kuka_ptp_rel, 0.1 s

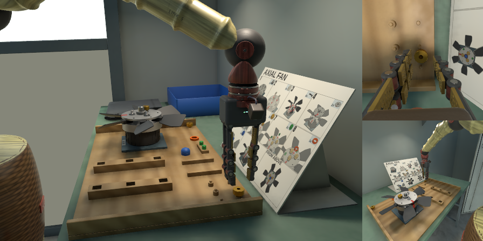R joints 24 38 22 60 0 59 -110, 699 -301 70, -1 0 -100, 100 -7 -1, 36. Torso joints 146. Base. Camera 416 -909 387, 23 93 -28, 97 -24 -3

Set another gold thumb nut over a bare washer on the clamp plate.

PTP_REL {A1 0.02, A2 0.23, A3 0.17, A4 0.00, A5 0.00, A6 -0.36, A7 -0.53}
